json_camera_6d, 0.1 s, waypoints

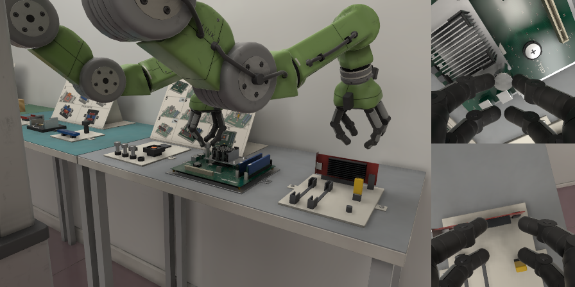R 335 -16 762, 29 80 52, 71 19 -68, 30, tips 18 -23 147, 18 23 147, -18 23 147, -18 -23 147. L -30 -9 969, -4 95 31, -93 8 -36, 15, tips 19 15 146, 18 -16 146, -18 -9 144, -18 9 144. Base. Camera 1192, 1 -97 -25
{"right": {"position": [0.335, -0.016, 0.762], "rotation": [0.644, -0.566, 0.515, 0.708, 0.185, -0.682], "gripper": 0.030, "thumb": [0.018, -0.023, 0.147], "index": [0.018, 0.023, 0.147], "middle": [-0.018, 0.023, 0.147], "ring": [-0.018, -0.023, 0.147]}, "left": {"position": [-0.030, -0.009, 0.969], "rotation": [0.371, 0.303, -0.878, -0.928, 0.081, -0.364], "gripper": 0.015, "thumb": [0.019, 0.015, 0.146], "index": [0.018, -0.016, 0.146], "middle": [-0.018, -0.009, 0.144], "ring": [-0.018, 0.009, 0.144]}, "base": [0.000, 0.000, 0.000]}

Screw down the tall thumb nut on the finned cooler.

{"right": {"position": [0.335, -0.016, 0.762], "rotation": [0.656, -0.558, 0.508, 0.698, 0.192, -0.690], "gripper": 0.030, "thumb": [0.018, -0.023, 0.146], "index": [0.018, 0.024, 0.147], "middle": [-0.018, 0.024, 0.147], "ring": [-0.018, -0.024, 0.147]}, "left": {"position": [-0.029, -0.010, 0.969], "rotation": [0.367, 0.303, -0.879, -0.930, 0.080, -0.360], "gripper": 0.000, "thumb": [0.019, -0.003, 0.138], "index": [0.018, 0.010, 0.133], "middle": [-0.018, 0.012, 0.133], "ring": [-0.018, -0.011, 0.133]}, "base": [0.000, 0.000, 0.001]}
